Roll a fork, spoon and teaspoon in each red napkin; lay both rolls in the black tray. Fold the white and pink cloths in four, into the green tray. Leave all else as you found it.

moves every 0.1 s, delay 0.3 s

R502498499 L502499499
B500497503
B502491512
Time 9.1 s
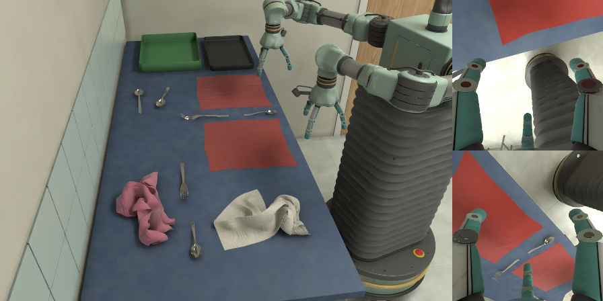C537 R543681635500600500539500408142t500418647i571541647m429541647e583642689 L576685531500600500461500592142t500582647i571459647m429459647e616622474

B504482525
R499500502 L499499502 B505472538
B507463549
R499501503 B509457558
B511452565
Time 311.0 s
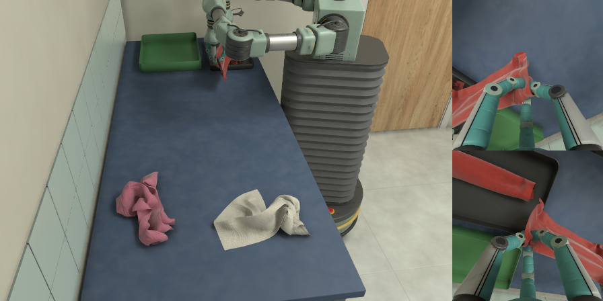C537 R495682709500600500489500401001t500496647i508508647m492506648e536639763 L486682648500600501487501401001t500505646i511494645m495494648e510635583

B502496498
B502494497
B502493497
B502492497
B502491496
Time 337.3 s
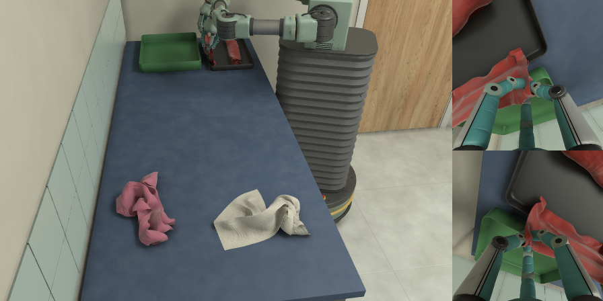C537 R468696773474597497515501401001t500496647i508508646m492505648e548648802 L476696712474597496514500401001t500505646i511494645m495494648e501643645

R523507502501500496500 L523507501500500496500
R522508502501500495500 L522508502500500495500
R519508501501500494500 L519508501501500494500
R517508501501500494500 L517508501501500494500
R514506500501500495500 L514506500501500495500
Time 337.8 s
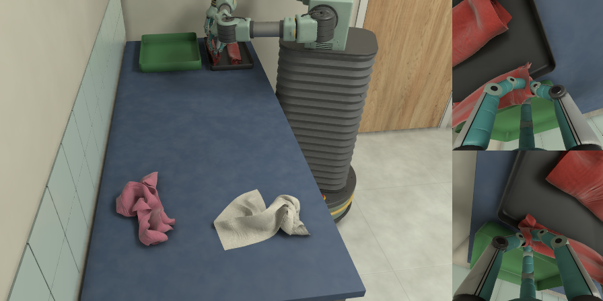C537 R477699774477597498515501401001t500496647i508508646m492505648e553650806 L484700713478597497515500401001t500505646i511494645m495494648e501646645

R511504500500500496500 L512505500501500496500
R508502500500500497500
hold
hold
L501499499
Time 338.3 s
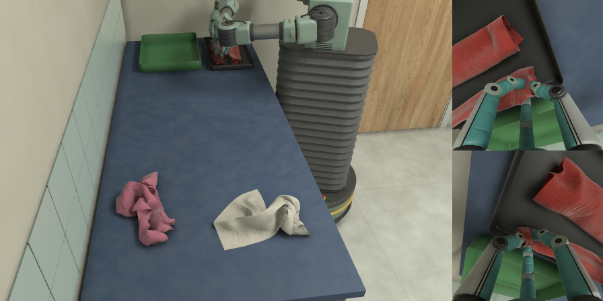C537 R483703775485599498515500401001t500496647i508508646m492505648e555650808 L491704714485599498515500401001t500505646i511494645m495494648e502650645

hold
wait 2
R503500499500500499500 L503500499500500498500
R505501499501500497500 L505501499500500496500
R507503500501500495500 L507503499501500495500
R507503500501500494500 L507504500501500495500
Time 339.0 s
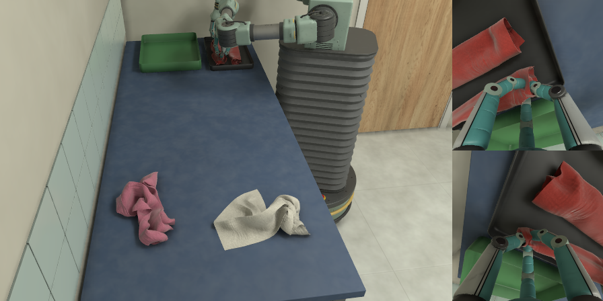C537 R484703775486599498515500401001t500496647i508508646m492505648e555650808 L492704715486599498515501401001t500505646i511494645m495494648e502650645

R506505500501500494500 L506506499501500494500
R505507499501500493500 L505508499501500493500
R501511498501500493500 L501511499501500493500
R496513497501500493500 L496512499501500493500
R493512497501500493500 L493512498501500493500
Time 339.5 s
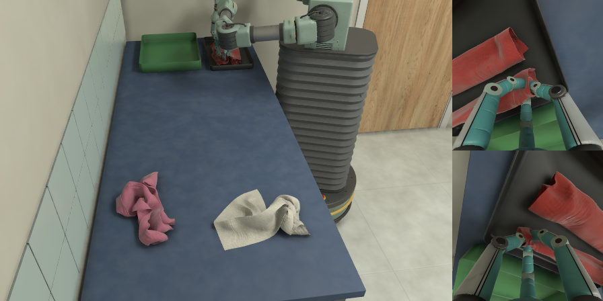C537 R487706775494600500515500401001t500496647i508508646m492505648e554650807 L494706715494600499515500401001t500505646i511494645m495494648e502653645

R492509497501500492500 L492509498502500492500
R492504497502500492500 L492504498502500492500
R494501498502500492500 L494501498502500491500
R495499498502500492500 L495499498501500492500
R496499499501500492500 L496499498501500492500
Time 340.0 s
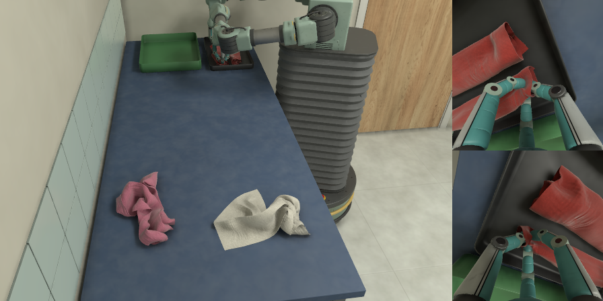C537 R484711775508600501515500401001t500496647i508508646m492505648e546650799 L492712715508600502515500401001t500505646i511494645m495493648e503658645

R497499499501500493500 L496499499501500494500
R497498499501500494500 L497499499501500494500
R498498498501500495500 L497499498500500495500
R498498498501500496500 L498498498500500496500
L499499498500500497500
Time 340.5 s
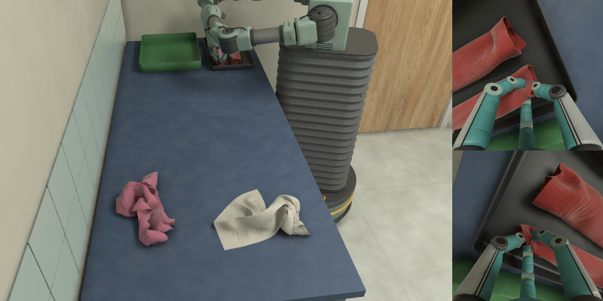C537 R482712775519598503515500401001t500496647i508508646m492505648e540647791 L490712715519598503515500401001t500505646i511494645m495493648e503658646

hold
hold
hold
hold
hold
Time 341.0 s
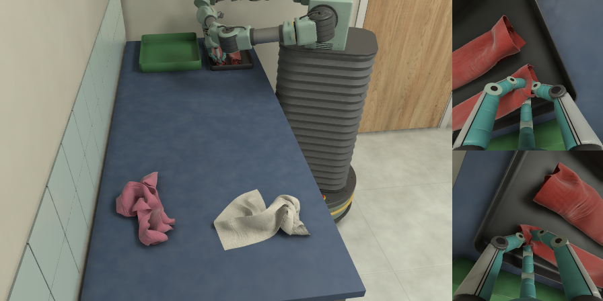C537 R481711774524597503515500401001t500496647i508507646m492505648e537646787 L489712714524597503515500401001t500505646i511494645m495493648e503657648

R502499499
hold
R502499500
hold
hold
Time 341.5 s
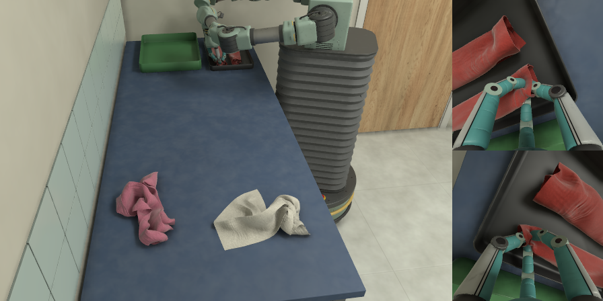C537 R481711774524597503515500401001t500496647i508508646m492505648e537646787 L489712714524597503515500401001t500505646i511494645m495493648e503657648

R501499499
Rt500533473i462475460m540476457 Lt500469475i463521465m539526455
R501498499t500521483i472481474m529482472 L501498499t500480484i472516477m528520471
R502497499t500494496i497495494m504497492 L501497499t500506497i496502495m501504492
R502496499t500476500i517507500m483509499 L501496499t500524500i514491501m480492498
R503496500t500473501i521511501m480514500 L502496498t500526502i518488503m476489500
R503495500t500478502i521512503m480513503 L503495498t500521502i519488503m477488502
R503494500t500492500i509505501m490506501 L503495497t500507501i508495501m489494501
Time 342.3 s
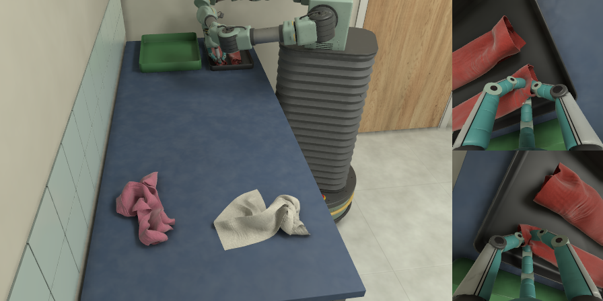C537 R481711774524597503515500401002t500493645i509506645m491503646e537646787 L489711714524597503515500401002t500507645i511495644m495495646e503657648

R503493500t500499500m497502500 L503494497m497498500
R503493501 L502494497t500499500i499501500m500500501
R502493501t500501500m501500500 L502493498
R502493501 L502492499
L502494499m501500500
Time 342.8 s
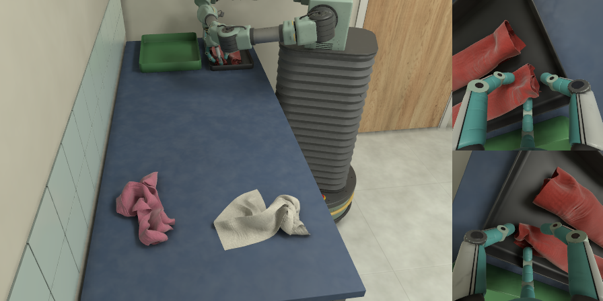C537 R482710775523597504515500401050t500467646i529517646m471516646e537645788 L490710714524597503515499401050t500533647i529483646m471484646e503656647

Ri499500500
R502498499
hold
hold
hold
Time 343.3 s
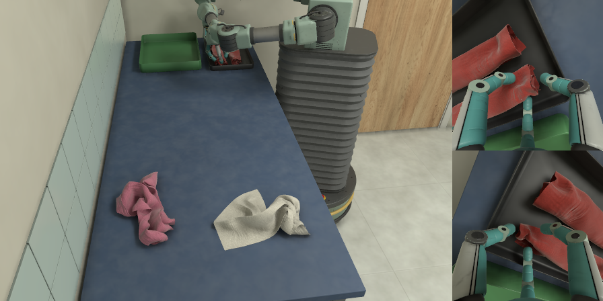C537 R482708776524597503515500401048t500468646i528516646m472516646e538644788 L490708714524597503515499401048t500532646i528484646m472484647e503655646

R502498498
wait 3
R501493499500500501500 L501491498500500502500
R501489499500500502500 L501484497500500505500
R502485499500500504500 L501479497500501506500
R502484499499500504500 L502478496499501506500
R502483499499499505500 L501478495499503506500
R502482498499499504500 L500479492500504505500
R502481495499498505500 L499481489500507504500
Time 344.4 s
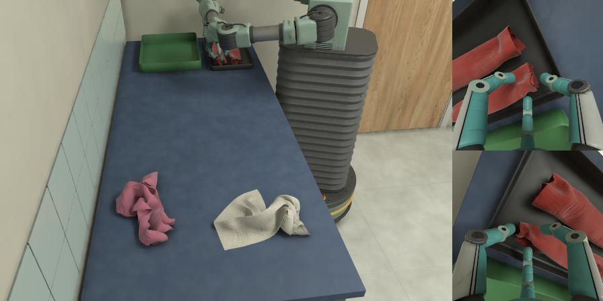C537 R482704775520598503515500401048t500468646i528516646m472516646e539642791 L490703713519598503514500401048t500532646i528484646m472484647e502651645

R503480492499497505500 L499483487500510504500
R505480488499495504500 L499484485500512504500
R506480485499493504500 L500484484501513503500
R507480483499492504500 L500483483501514503500
R508480481499492504500 L499483482501515503500
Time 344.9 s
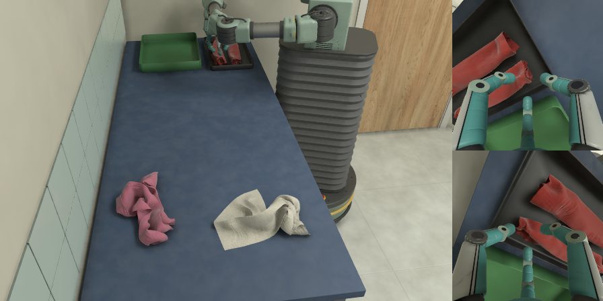C537 R482697774514599502517500401048t500468646i528516646m472516646e542639795 L489695710512599501506500400048t500532646i528484646m472484647e501645642

R508481480499492503500 L498482482500515503500
R508481481499492503500 L498483482500514503500
R507482482499492503500e497497497 L499484484500513503500
R507483483499492503500 L499485485501512503500
R506485484499493502500 L500486487501512502500
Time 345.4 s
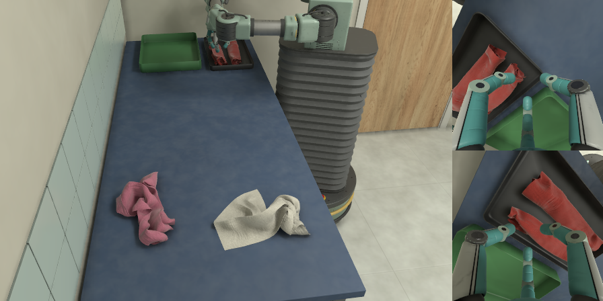C537 R485689767507600502529500404048t500468646i528516646m472516646e544635797 L488688702507600500483501401048t500532646i528484646m472484647e500638634

R506486486499494502500 L500487487500511502500
R505487487499495502500 L500489489500509502500
R505488489499495502500 L499489489500508502500
R504489490499495502500 L499491491500507502500
R504491491500496502500 L500491492500507502500
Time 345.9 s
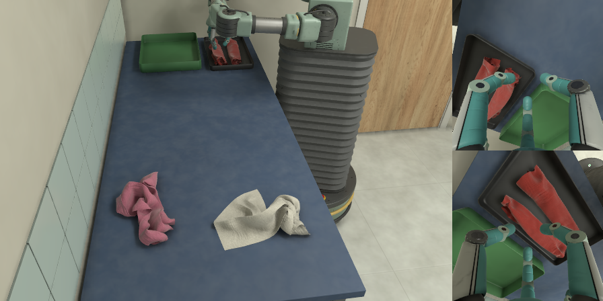C537 R487681759503600501541500409048t500468646i528516646m472516646e544632797 L487681695502600500463501407048t500532646i528484646m472484647e501631627

R503494494
L501497497
hold
hold
hold
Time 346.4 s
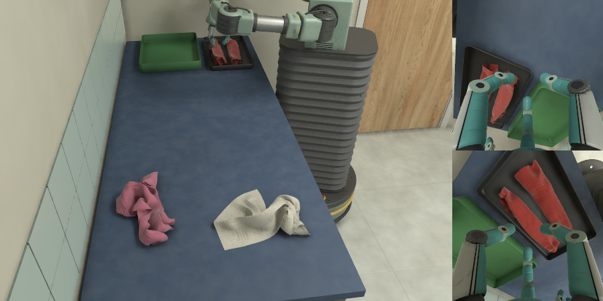C537 R488678755500600501546501411048t500468646i528516646m472516646e544630797 L486678692500600500454500411048t500532646i528484646m472484647e501629624

hold
hold
L502499500
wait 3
B500501500
B499505501
B497511502
B495518503
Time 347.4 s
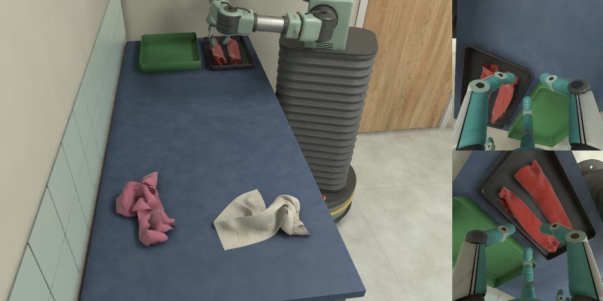C537 R488678755500600501546501411048t500468646i528516646m472516646e544630797 L487678692500600500454500411048t500532646i528484646m472484647e501629624

R502497495 L501498496501500500500 B494524504
L501498496 B493529505
B491534505
B490540506
B489545507
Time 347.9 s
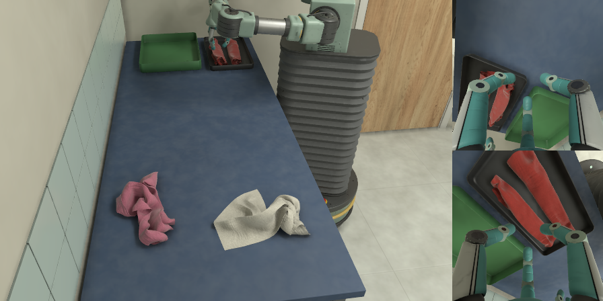C537 R488678745500600501547501412048t500468646i528516646m472516646e543630789 L487678682500600500455500411048t500532646i528484646m472484647e502629615

B488549508
B486553509
B485557510
B484561510
B484564511
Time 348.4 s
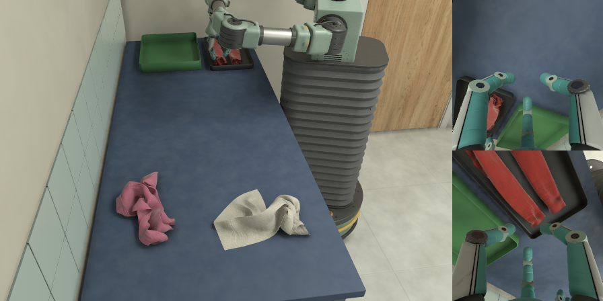C537 R487678718500600501549501413048t500468646i528516646m472516646e542630764 L488678655500600500457500410048t500532646i528484646m472484647e505629590

B483567511
B482568512
B482570512
B482571512
B482572511
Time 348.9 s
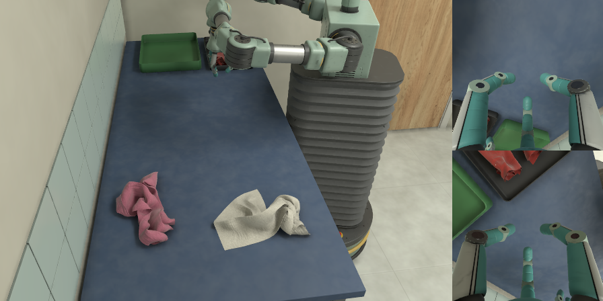C537 R488678673500600501553501415048t500468646i528516646m472516646e540630719 L491678610500600500461500408048t500532646i528484646m472484647e512629543

B481571512
B481571512
B482570512
B483568511
B483566511
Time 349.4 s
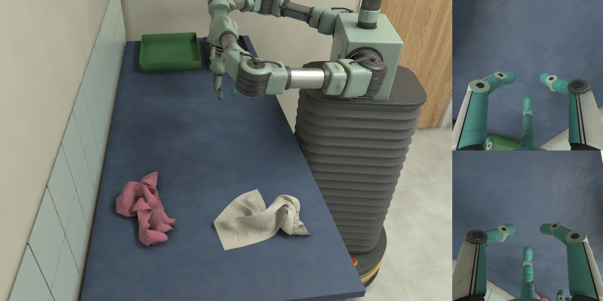C537 R491678627500600501557501418048t500468646i528516646m472516646e541630675 L497678564500600500465500406048t500532646i528484646m472484647e520629498

B483564510
B484561510
B486558510
B487554509
B487550508
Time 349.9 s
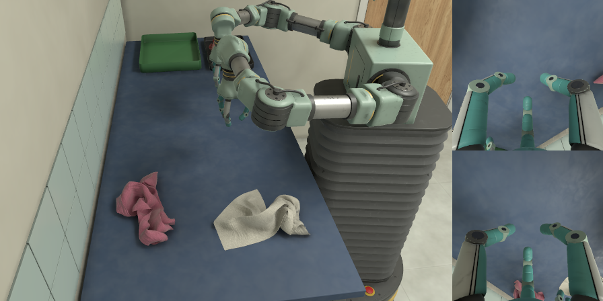C537 R494678589500600501560501420048t500468646i528516646m472516646e542630643 L503678526500600500469500405048t500532646i528484646m472484647e528629465

B488545507
B490540507
B491535506
B492530505
B494524504
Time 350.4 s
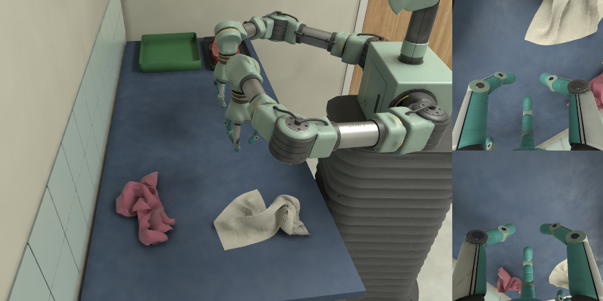C537 R499677554500600501562501422048t500468646i528516646m472516646e545630607 L510678492500600501472500404048t500532646i528484646m472484647e537629429

B496518503
B497512502
B499506501
R501499502
hold
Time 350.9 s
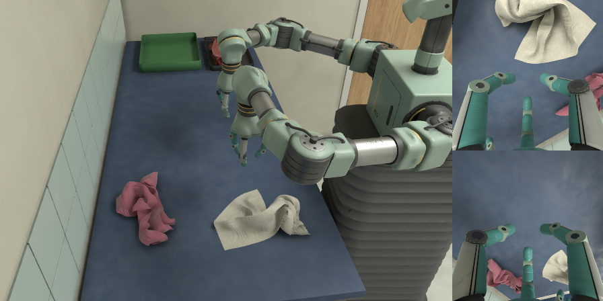C537 R501677541500600501563501423048t500468646i528516646m472516646e547630595 L512678479500600501473500404048t500532646i528484646m472484647e541629416

hold
hold
hold
hold
hold
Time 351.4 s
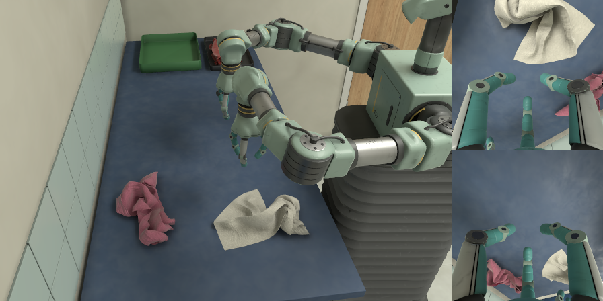C537 R501678541500600501563501423048t500468646i528516646m472516646e547630593 L512678479500600500473500404048t500532646i528484646m472484647e541629415

hold
R503500496500502500500i499499500m501499500 L500499496i499500500m501501500
R504500491500504500500t500504499i495497499m505497499 L499500491500501500500t500496499i495503499m506504498
R505501486500506500500t500499500i501500500m499500500 L498500487500502500500t500501500i500499500m501500500
R505501484500507500500t500500501i501500500m499500500 L498501485t500500501i501499500m499499500
R506502483500508500500t500499501m498501501 L498501484500502500500t500501501i502499501
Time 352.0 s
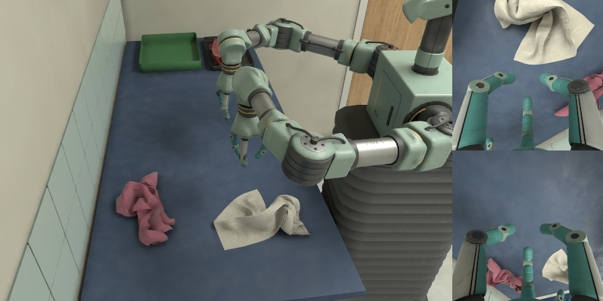C537 R501678540500600501563501422048t500468646i527516646m472516646e547630593 L512678478500600500473500404048t500532646i528484646m472484647e542629414

R506502482500509500500 L497501483500502500500
R507503480500509500500 L497501482500503500500
R508503478500510500500 L496501479500503500500
R509503476500512500500 L495501476500503500500
R509503473500513500500 L494502474500503500500
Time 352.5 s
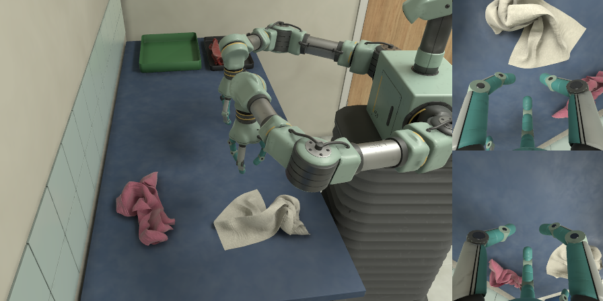C537 R503679533500600501554501416047t500468647i527515646m472516647e545632589 L511679471500600500471500404047t500532647i527484647m473484646e543629410

R510504470500514500500 L494502472500503501500
R510505468500515500500 L494502470500504501500
R511505467500516501500 L494502468500504500500
R511505466499517501500 L493503468500504500500
R512506465499517500500 L493503467499504500500
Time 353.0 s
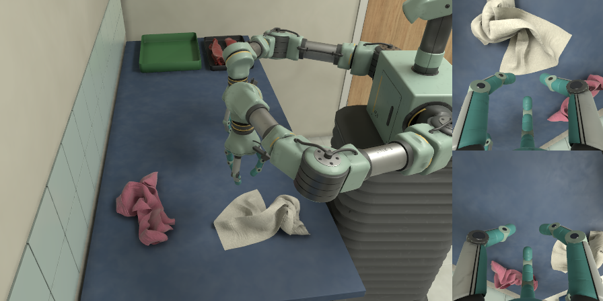C537 R507681522500600501537501407047t500468647i527515646m472516647e541635581 L508680460500600500466500406047t500532647i527484647m473484646e547629402

R512506465499517500500 L492503467499505500500
R511506465500517500500 L493506469499505500500
R511506465500517500500e496505470 L494509473500504500500
R511506466500517500500e497505470 L496514478500503500500
R511506469499516500500 L497518483500503500500
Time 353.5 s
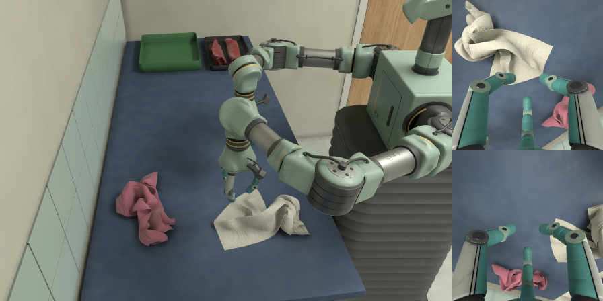C537 R511684505500600500511500401047t500468647i527515646m472516647e538640569 L504682445500600500459500409047t500532647i527484647m473484646e552629393

R510509472499514500500 L498522487
R509512476499512500500e500509479 L498523491500502501500
R507517480500510500500e500509480 L499522494
R506520484500509500500 L500521495500502500500
R506523487500507500500 L500520495
